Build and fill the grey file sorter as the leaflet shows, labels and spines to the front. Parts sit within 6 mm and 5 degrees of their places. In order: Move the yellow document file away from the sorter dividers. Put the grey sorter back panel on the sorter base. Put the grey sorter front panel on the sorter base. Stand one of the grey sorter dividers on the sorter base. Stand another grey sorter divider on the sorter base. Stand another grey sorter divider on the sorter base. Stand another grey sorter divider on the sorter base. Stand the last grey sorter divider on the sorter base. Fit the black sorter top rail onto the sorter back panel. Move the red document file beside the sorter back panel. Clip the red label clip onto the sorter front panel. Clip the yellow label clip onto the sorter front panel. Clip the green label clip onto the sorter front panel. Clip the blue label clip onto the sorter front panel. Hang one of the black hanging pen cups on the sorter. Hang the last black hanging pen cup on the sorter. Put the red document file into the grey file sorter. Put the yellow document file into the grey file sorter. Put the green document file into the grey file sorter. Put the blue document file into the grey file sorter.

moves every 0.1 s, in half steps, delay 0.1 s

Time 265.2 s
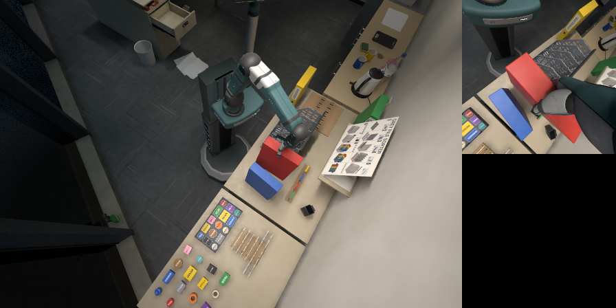C569 R571753349471580447538560570064t519554618i524632609m504633617e525675423

R550406517500474498500
R558412519500470498500
R565418522500466498500
R571426525500464498500
R576434528498464498500
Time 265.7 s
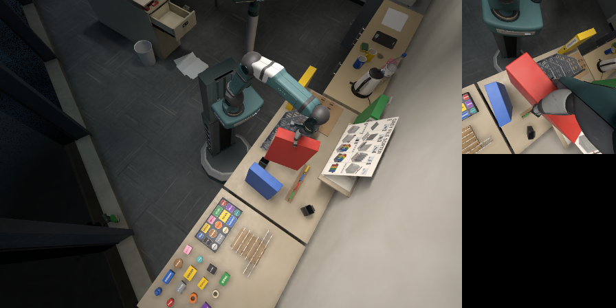C569 R586729353487580441519560577064t519554618i524632609m504633617e528675424

R580440531498462498500
R585450534498460498500
R589460537498458498500
R590470539498458498500
R592478543498460498500
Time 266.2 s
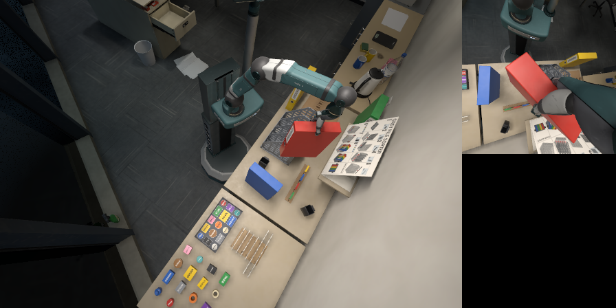C569 R609715362510579439491562578064t519554618i524632609m504633617e540679421

R591488545498460498500
R591496547498460498500
R591508549498462498500
R588516553500464498500
R586526554500466500500
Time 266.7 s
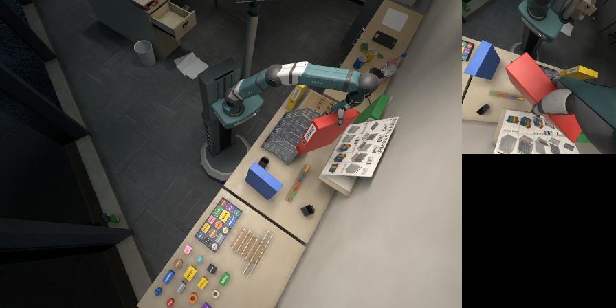C569 R635713374532578446464563569064t519554618i524632609m504633617e557688419

R582536554500468500500
R576546553500470500500
R569554553500472500500
R562564552502474502500
R556570549502478502500
